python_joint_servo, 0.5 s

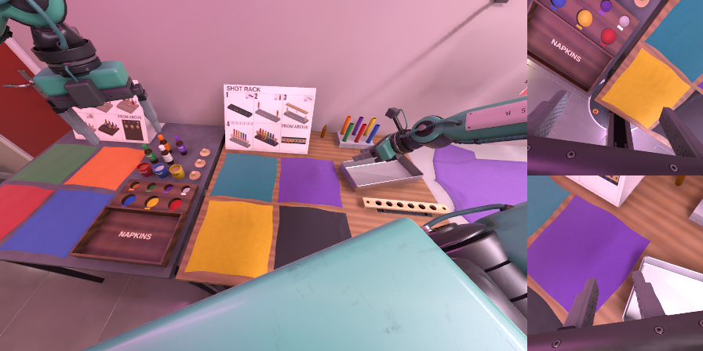R joints 8 124 -45 123 -42 11 -39, 438 -518 997, 56 21 -80, 34 -94 -1, 41. L joints 118 37 -93 105 -65 97 -111, 514 138 1215, 0 0 -100, 0 -100 0, 110. Torso joints 654. Base. Camera 126 -29 1440, 60 -22 -77, -35 -94 0
right.servo_j([0.143, 2.156, -0.784, 2.155, -0.732, 0.186, -0.686])
right.gripper.move(0.041)
left.servo_j([2.060, 0.646, -1.627, 1.834, -1.132, 1.699, -1.935])
left.gripper.move(0.110)
torso.move(0.654)
base.move(0.000, 0.000, 0.000)

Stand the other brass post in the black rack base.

right.servo_j([-0.323, 2.381, -0.484, 2.090, -0.513, -0.102, -0.375])
left.servo_j([2.061, 0.646, -1.627, 1.836, -1.131, 1.698, -1.934])
